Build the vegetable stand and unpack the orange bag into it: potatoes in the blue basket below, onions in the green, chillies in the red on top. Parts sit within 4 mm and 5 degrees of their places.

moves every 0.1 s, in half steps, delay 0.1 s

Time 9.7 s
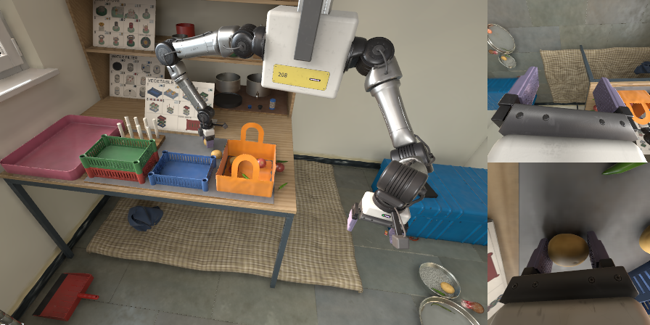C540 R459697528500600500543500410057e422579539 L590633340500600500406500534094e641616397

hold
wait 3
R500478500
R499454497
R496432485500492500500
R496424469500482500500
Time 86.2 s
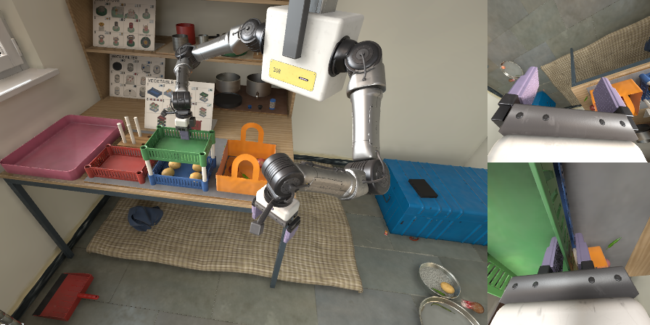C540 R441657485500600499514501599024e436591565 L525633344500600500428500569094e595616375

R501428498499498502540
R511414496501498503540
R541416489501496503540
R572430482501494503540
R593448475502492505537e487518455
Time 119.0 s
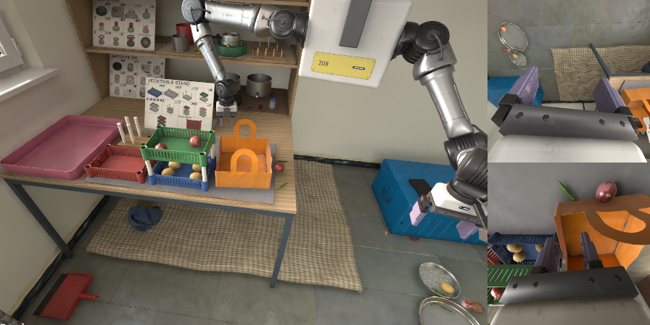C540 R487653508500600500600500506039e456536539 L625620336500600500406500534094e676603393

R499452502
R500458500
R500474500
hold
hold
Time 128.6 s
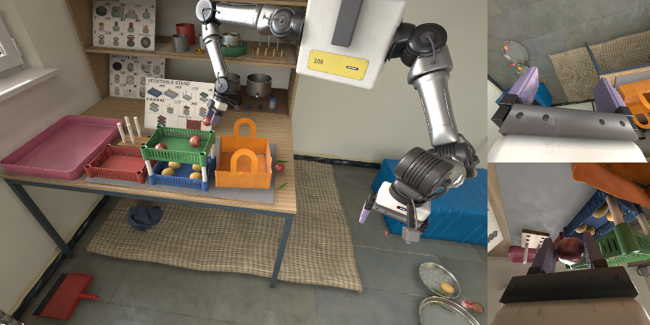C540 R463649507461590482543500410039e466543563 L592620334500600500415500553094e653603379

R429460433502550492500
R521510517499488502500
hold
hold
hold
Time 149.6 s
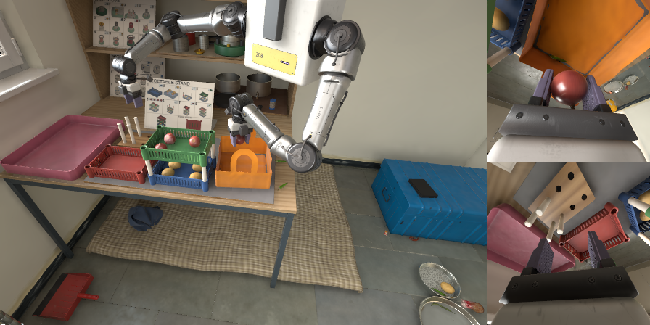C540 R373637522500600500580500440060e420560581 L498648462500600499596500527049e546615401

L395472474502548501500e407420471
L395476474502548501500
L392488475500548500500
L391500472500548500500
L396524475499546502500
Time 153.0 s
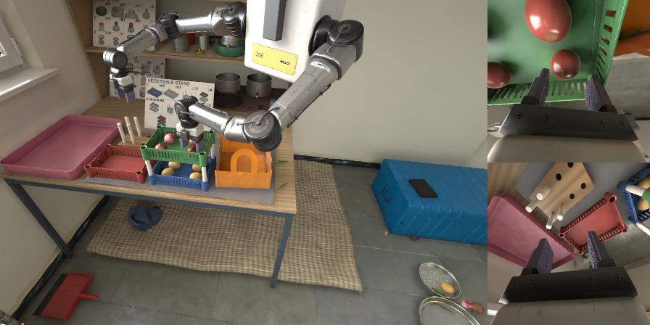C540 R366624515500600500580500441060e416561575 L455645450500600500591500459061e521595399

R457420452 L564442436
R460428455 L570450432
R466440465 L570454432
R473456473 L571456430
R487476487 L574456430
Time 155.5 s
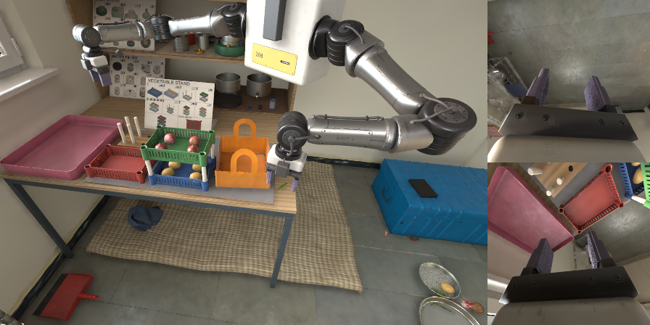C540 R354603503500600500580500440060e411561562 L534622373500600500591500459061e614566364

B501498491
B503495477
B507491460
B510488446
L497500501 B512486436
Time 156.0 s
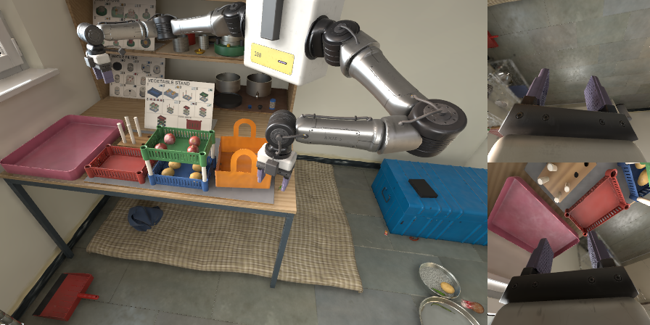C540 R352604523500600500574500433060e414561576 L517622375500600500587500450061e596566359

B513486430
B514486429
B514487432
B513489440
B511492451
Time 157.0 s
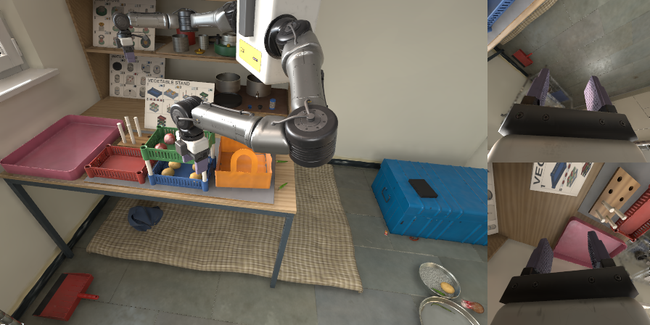C540 R356603582500600500550500413060e431561613 L468622391500600500567500426061e539566351

hold
hold
hold
R500502500 L500502500
R500512500e500512500 L500512500e500512500
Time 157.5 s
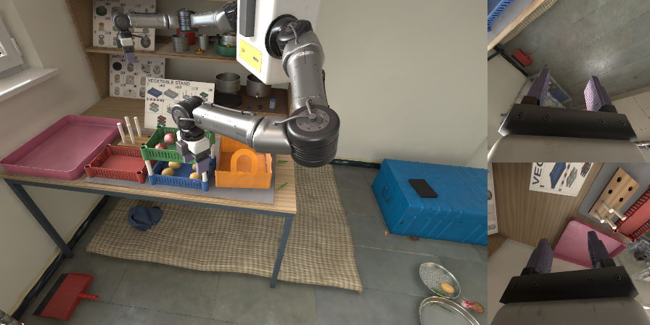C540 R356604582500600500550500413060e431561613 L468623391500600500567500426061e539566351

R500530500e500530500 L500528500e500530500
R502546501e500544500 L502544501e500544500
R500552500e500548500 L500554500e500548500
R500554500e500548500 L500556500e499550502
R500548500e500546500 L500548500e500546500
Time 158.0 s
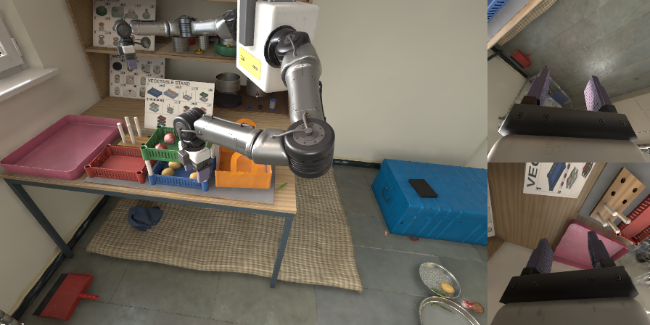C540 R356616582500600500550500413060e431571613 L468635391500600500567500426061e539577351

R500540500e500544500 L500540500e500542500
R500528500e500538500 L500528500e501538498
L500514500
R500502500
hold
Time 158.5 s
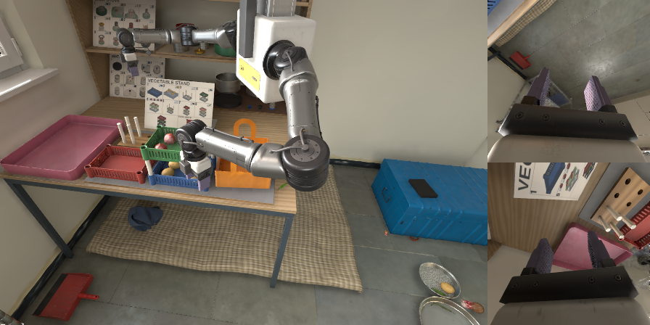C540 R356621582500600500550500413060e431578613 L468640391500600500567500426061e539584351

hold
hold
R502502479500488500478
R504504453500472500500
R504510430500452500500
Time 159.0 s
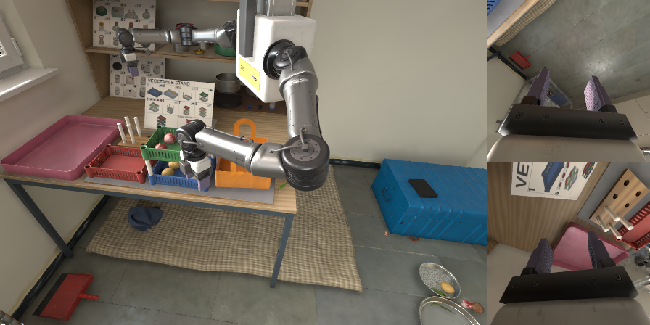C540 R356622576500600500561500421057e430579612 L468640391500600500567500426061e539584351

R503516423500438500500
R504522426500432500500
R506526431500430500500
R506528438500430500500
R504530444500432500500
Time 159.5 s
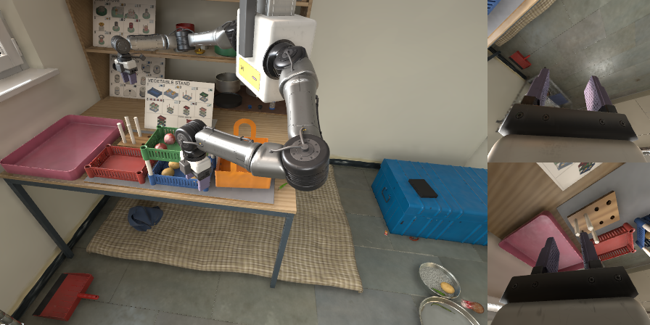C540 R357627559500600500594500465038e425583604 L468640391500600500567500426061e539584351

R504532448500432500500
R503534450500430500500
R504536453500430500500
R503536454500430500500e487510473
R503538454500430500500e487508473
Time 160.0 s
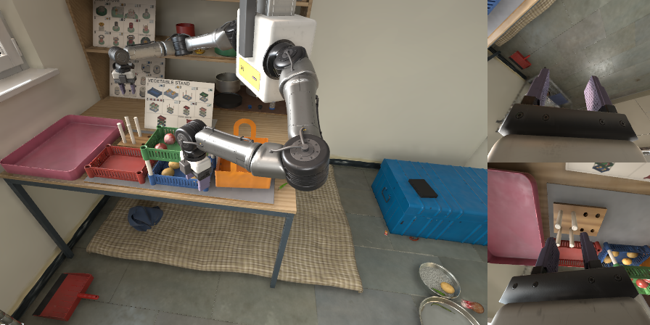C540 R358637545500600500594500534038e422587597 L468640391500600500567500426061e539584351

R502538456500432500500
R503540454500432500500
R504542453500430500500
R503544450500430500500
R504546448500430500500
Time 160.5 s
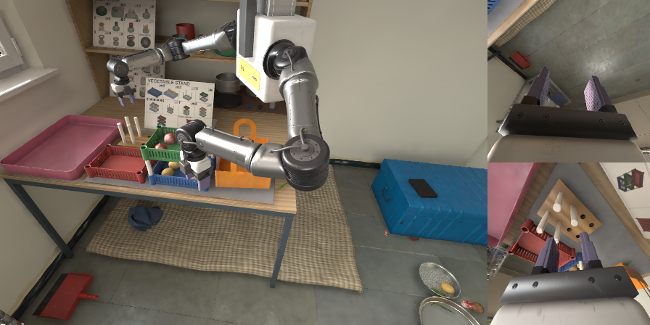C540 R359647534500600500561500579038e419591588 L468640391500600500567500426061e539584351

R504548444500432500500
R503550441500436500500
R504544448500450500500
R503534459500466500500
R502520479499482502500
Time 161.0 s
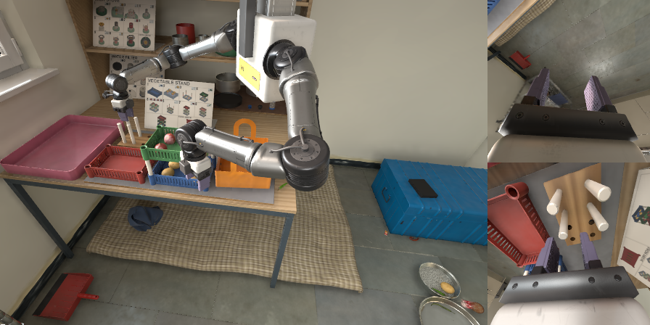C540 R360658520501600501516499599038e416597577 L468640391500600500567500426061e539584351

hold
R500500500500500500500
hold
hold
R500522500
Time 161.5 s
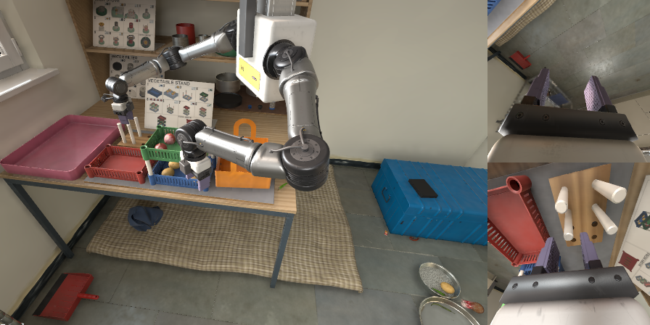C540 R360659519500600500513500599038e416597576 L468640391500600500567500426061e539584351

R500542500
R501556498498500499500
R501552498
R499542502
R500530500
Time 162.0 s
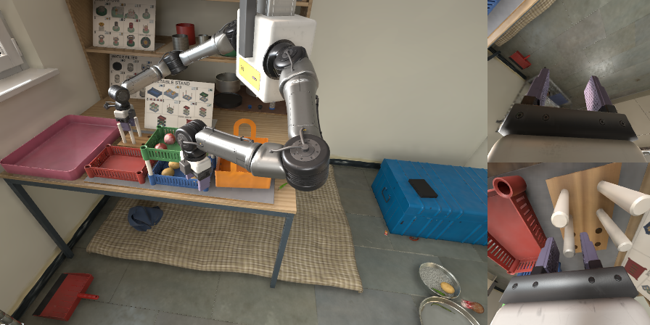C540 R360671519501600500513500599038e418602572 L468640391500600500567500426061e539584351

R500516500
hold
hold
hold
R500500500500500500471
hold
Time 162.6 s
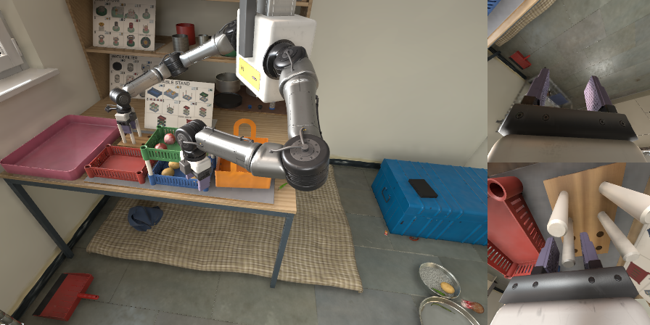C540 R360673519500600500513500599038e418603571 L468640391500600500567500426061e539584351

hold
hold
hold
hold
hold
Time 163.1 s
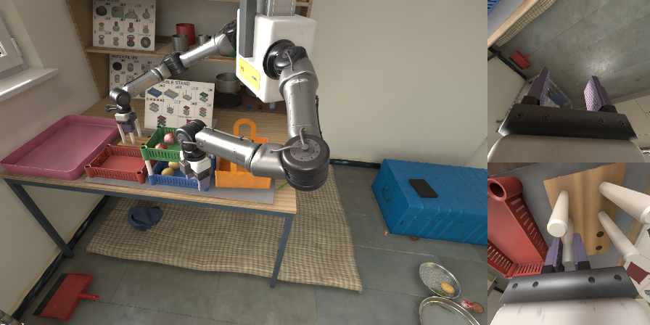C540 R360673519500600500513500599017e418603571 L468640391500600500567500426061e539584351

hold
R500478500
R501452498
R506426496e490462529
R520414492
R547418486
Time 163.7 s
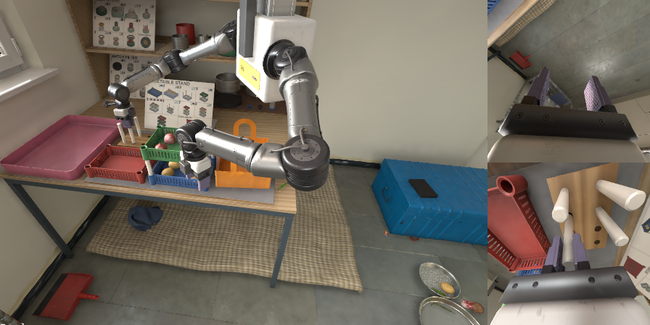C540 R361662519500600500513501599017e416597577 L468640391500600500567500426061e539584351

R573428476500500500500
R590440469
R593446466
R595450467
R595450467
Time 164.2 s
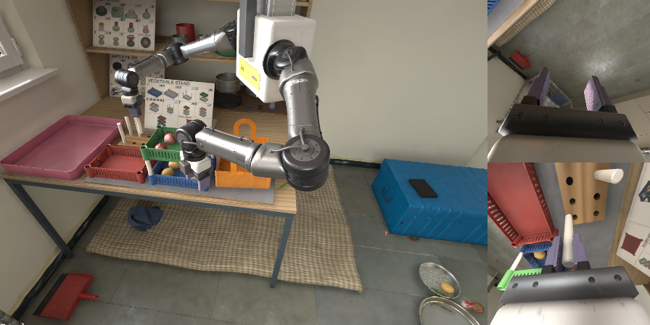C540 R383644511499600500513501599017e418593585 L468640391500600500567500426061e539584351

R598450466
R596450465
R596450465
R596450465
R596450465
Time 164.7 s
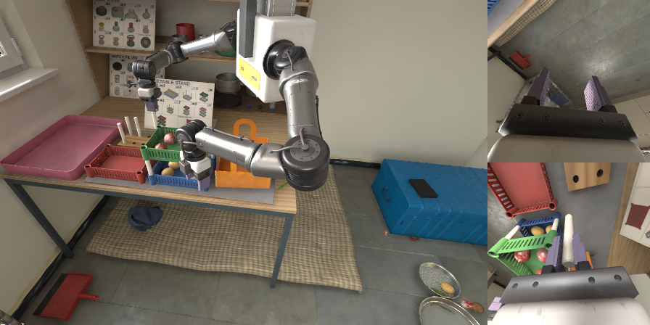C540 R406632503499600500513500599017e417592583 L468640391500600500567500426061e539584351

R596450465
R598450466e478480455
R598452466e472462450
R598456465e469452437
R601460464e470448427
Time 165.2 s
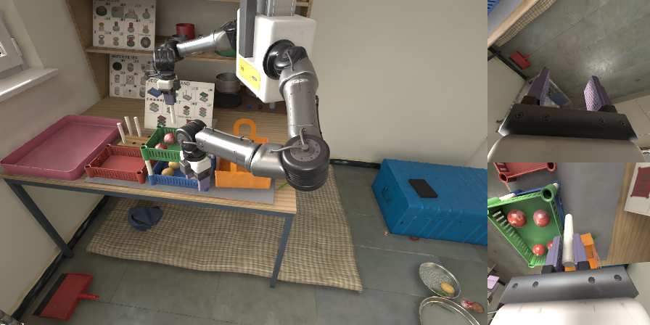C540 R430619495499600500513501599017e411586571 L468640391500600500567500426061e539584351

R604466463e473452415
R603470465e482466403
R606478464e488464391
R606484464e496470384
R596500465e503492392
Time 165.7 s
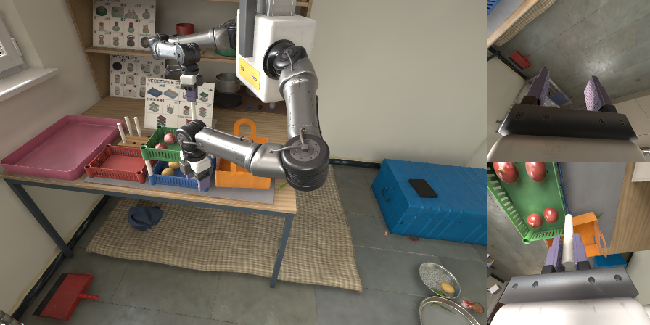C540 R457611486499600500513500599017e407575546 L468640391500600500567500426061e539584351

R579518473
R548532484
R520536492
R504526497
R500510500
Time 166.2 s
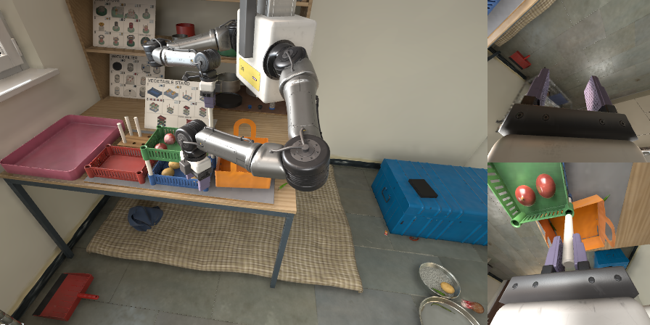C540 R471617481500600500513500599017e409581533 L468640391500600500567500426061e539584351

hold
R500500500
R500502500
R500514500
R501528503
R501538503
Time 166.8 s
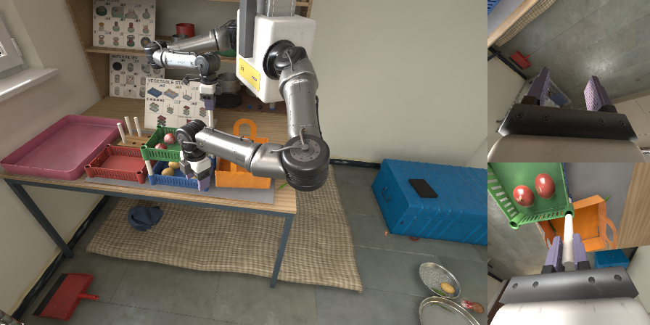C540 R471621481500600500513500599017e409583534 L468640391500600500567500426061e539584351

R499540502
R500536500
R500532500
R500520500
hold
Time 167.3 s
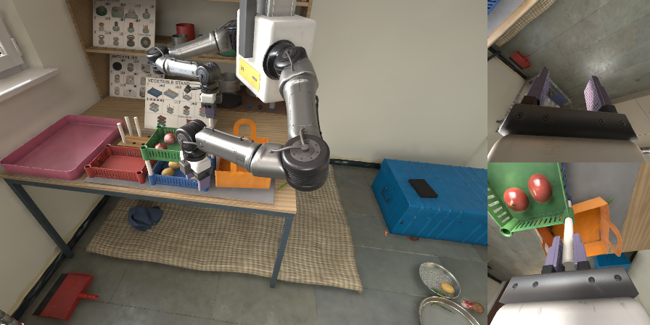C540 R471629481500600500513500599017e410588536 L468640391500600500567500426061e539584351

hold
R500500500500500500517
hold
hold
hold
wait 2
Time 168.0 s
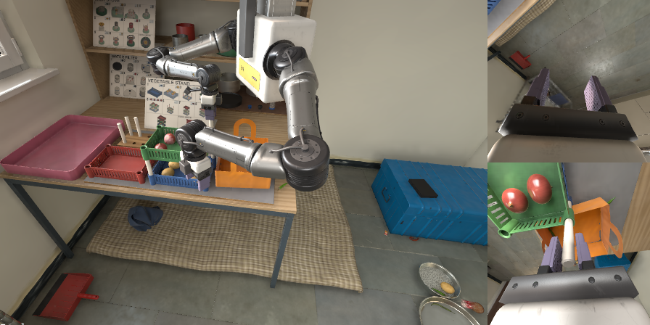C540 R471629481500600500513500599034e410588536 L468640391500600500567500426061e539584351

hold
hold
hold
hold
hold
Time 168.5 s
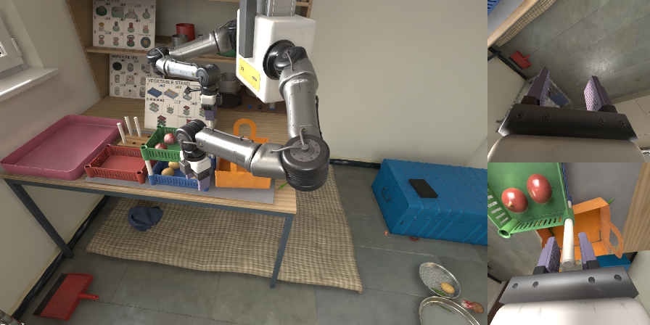C540 R471629481500600500513500599034e410588536 L468640391500600500567500426061e539584351

hold
R500480500500500500504
R499456502
R495432502
R485428508
R457448523
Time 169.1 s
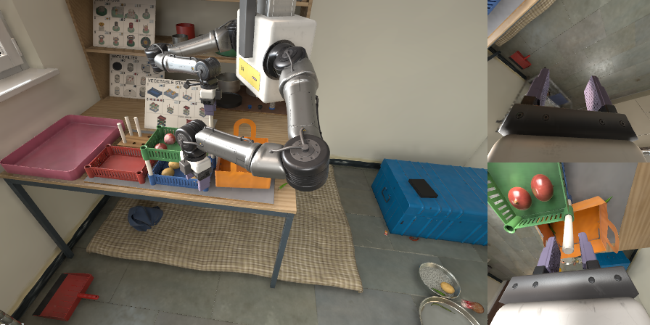C540 R470619481500600499513501599038e408580535 L468640391500600500567500426061e539584351

R427476539
R409498548
R403514550
R403524550
R405528551
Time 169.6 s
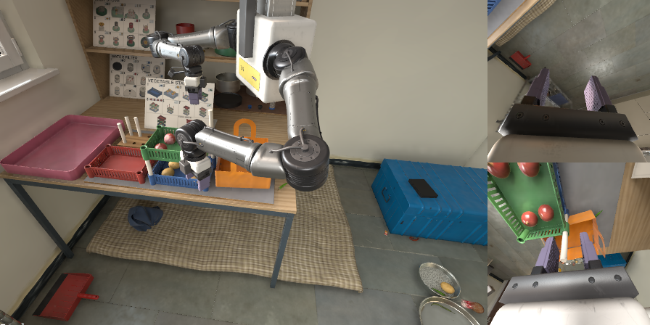C540 R450616492500600499513501599038e408576565 L468640391500600500567500426061e539584351

R406532549
R406536549
R407540547
R410542546
R410544544
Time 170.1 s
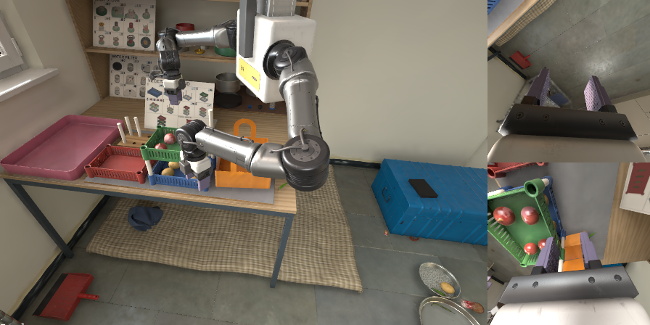C540 R425625505501600500513500599038e414577587 L468640391500600500567500426061e539584351

R410546546
R411548547
R412548545
R412548545
R410548544
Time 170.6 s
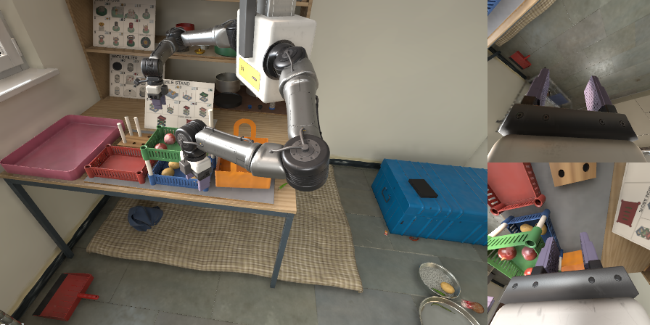C540 R400639518500600500513500599038e419579597 L468640391500600500567500426061e539584351

R410548544
R410548544
R410548544e497506492
R413548544
R418544539
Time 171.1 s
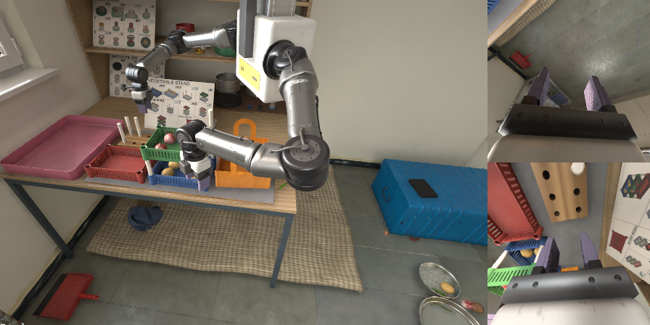C540 R378650530500600500513500599038e420582596 L468640391500600500567500426061e539584351

R427540535
R439530528
R454522520
R476512508
R493504501502500501500
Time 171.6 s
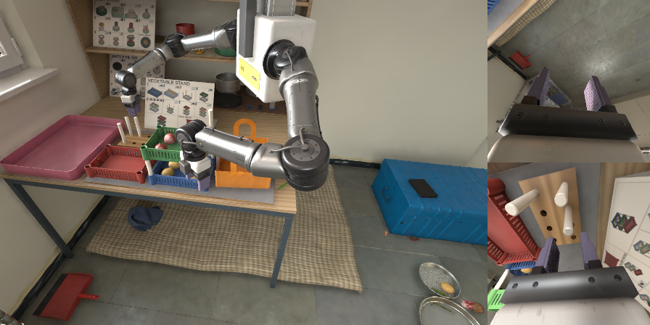C540 R362659538500600499513500599038e418585591 L468640391500600500567500426061e539584351

hold
hold
R499522497
R499544497
R502556496
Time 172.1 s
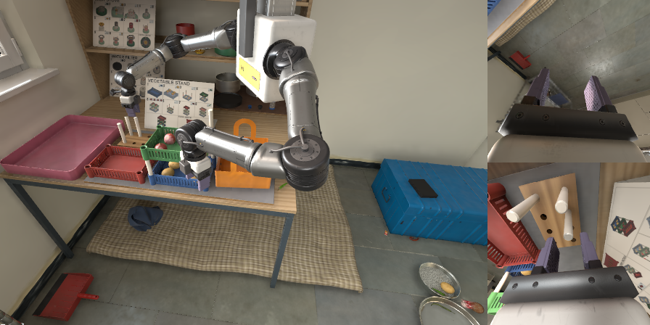C540 R362662538500600500513500599038e418587589 L468640391500600500567500426061e539584351

R501554498
R500544500
R500532500
R500516500
hold
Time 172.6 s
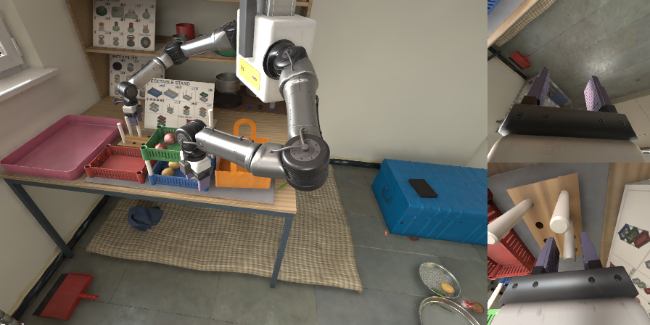C540 R362673537500600500513500599038e418593586 L468640391500600500567500426061e539584351

hold
hold
R500498500500500500471
hold
R500500500
hold
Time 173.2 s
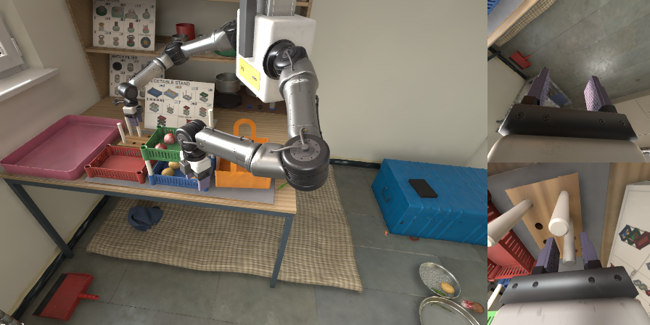C540 R362673537500600500513500599028e418593586 L468640391500600500567500426061e539584351

hold
hold
hold
hold
R500478500
R501450498e499468520
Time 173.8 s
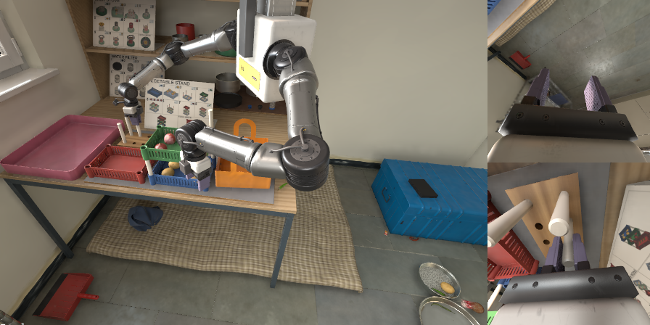C540 R362673537500600500513500599017e418592587 L468640391500600500567500426061e539584351

R505422494
R516408486
R535410466
R553420448
R565430438
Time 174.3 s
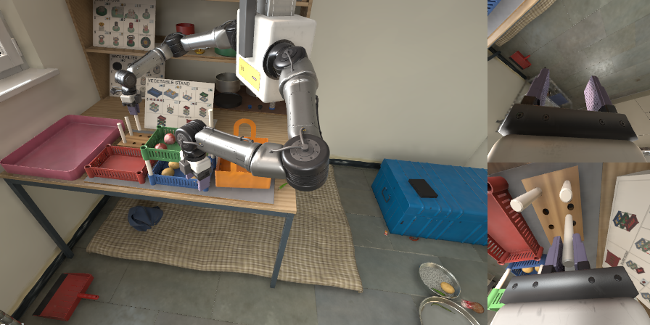C540 R367652533500600500513500599017e418582593 L468640391500600500567500426061e539584351

R568434436
R571434435e489474490
R570434432
R570434432
R570436432
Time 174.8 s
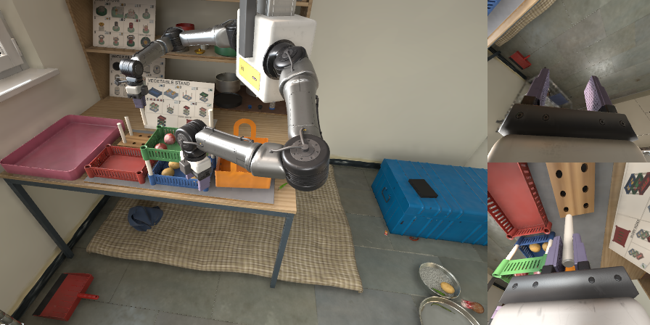C540 R385635516499600500513500599017e415576590 L468640391500600500567500426061e539584351

R572436433
R570436432
R570440432
R571442430498500499500e478476442
R574450430
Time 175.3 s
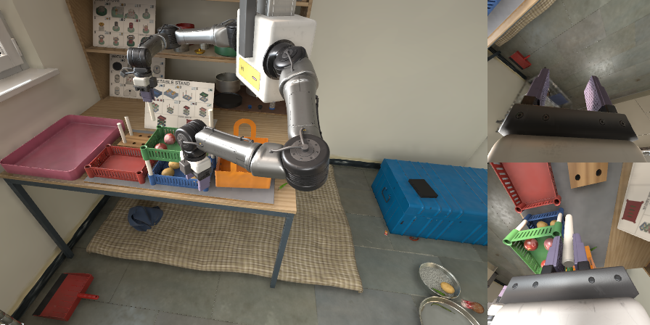C540 R405617497500600500513500599017e410572578 L468640391500600500567500426061e539584351

R576456429
R581466424
R582474422
R584486422
R584492422
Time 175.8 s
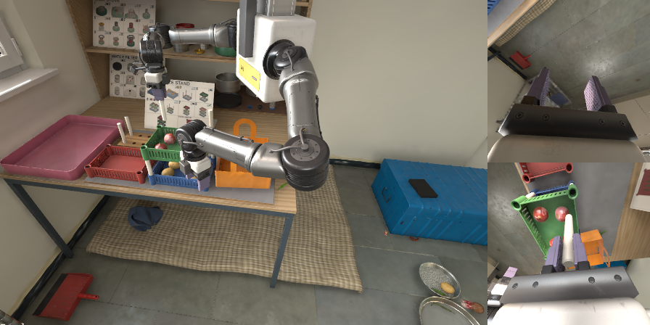C540 R424609479500600500513500599017e406569556 L468640391500600500567500426061e539584351

R583496421
R583498421e508494390
R583500421
R583500423
R584502422
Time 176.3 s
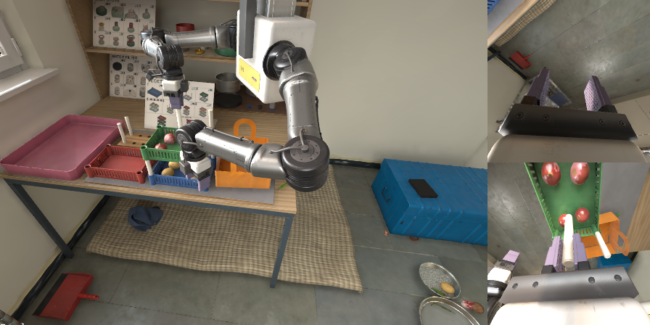C540 R448608456500600500513500599017e409569527 L468640391500600500567500426061e539584351

R582506422
R574518430
R560530443 L500500500
R537542467
R513542487
